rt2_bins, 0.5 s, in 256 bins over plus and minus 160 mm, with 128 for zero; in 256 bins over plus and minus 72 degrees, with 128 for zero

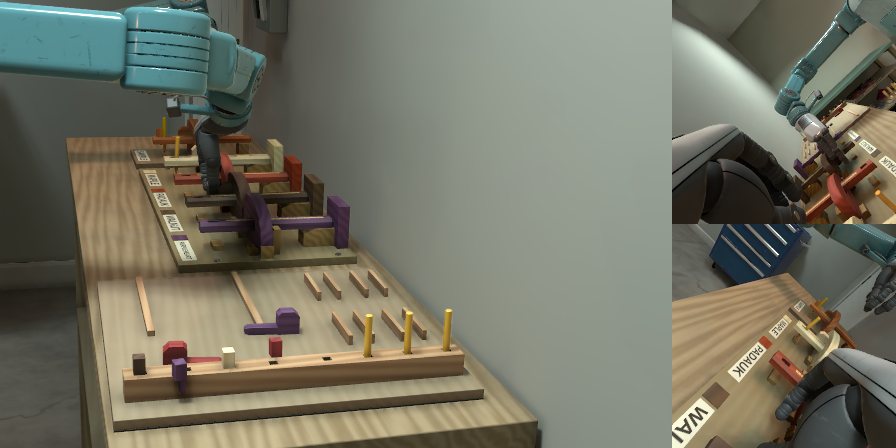R 477 20 53, 0 4 -100, 1 100 4, 14, tips 15 26 125, 15 67 125, 6 43 74. L 522 289 164, 4 -53 -85, -6 85 -53, 5, tips 15 -37 124, 21 -56 125, 4 -57 125. Base. Camera 220 -1396 424, 30 91 -28, 95 -30 4

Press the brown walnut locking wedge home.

0 146 128 128 128 128 128 218 127 129 127 128 128 128 128 128 128 128 128 128 128 128 128 241 128 128 128 128 128 128 128 128 128 128 128 128
